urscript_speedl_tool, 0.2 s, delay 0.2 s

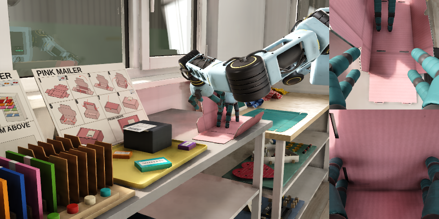R 269 330 1437, 0 100 0, -49 0 -87, 112, tips 19 -66 131, 19 66 131, -19 66 131, -19 -66 131. L 164 220 1252, 35 71 61, 87 0 -49, 70, tips 18 46 131, 19 -41 131, -19 -45 131, -19 45 131. Base. Camera 344, 0 19 98, 100 0 0

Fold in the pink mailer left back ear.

speedl(in_tool([0.000, 0.000, 0.000, 0.00, 0.00, 0.00]), a=5) # right
rq_move(24) # right
set_thumb([0.000, 0.000, 0.000]) # right
set_index([0.000, 0.000, 0.000]) # right
set_middle([0.000, 0.000, 0.000]) # right
set_ring([0.000, 0.000, 0.000]) # right
speedl(in_tool([-0.122, -0.001, 0.029, -0.02, -0.29, -0.01]), a=5) # left
rq_move(83) # left
set_thumb([0.000, 0.000, 0.000]) # left
set_index([0.000, -0.006, 0.000]) # left
set_middle([0.000, 0.000, 0.000]) # left
set_ring([0.000, 0.000, 0.000]) # left
set_base([0.000, 0.000, 0.00])
